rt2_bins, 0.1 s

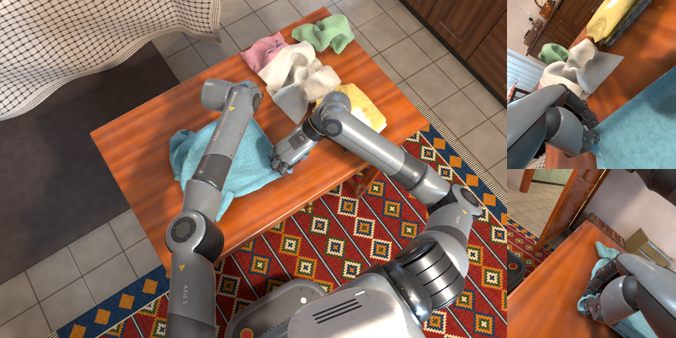R 454 -199 789, 0 13 -99, 0 99 13, 0, tips 16 45 121, 25 58 124, 6 58 124, -13 56 121. L 670 -191 788, 20 9 -98, -15 99 6, 0, tips 17 -43 121, 24 -57 124, 6 -56 123, -13 -55 121. Base. Camera 143 74 1834, 32 -17 -93, -50 -87 -1

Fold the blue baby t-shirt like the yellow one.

0 128 128 128 129 128 128 225 128 124 129 128 130 129 128 130 128 128 130 128 128 128 128 127 128 128 229 128 131 128 128 126 128 128 126 128 128 127 128 128 128 128
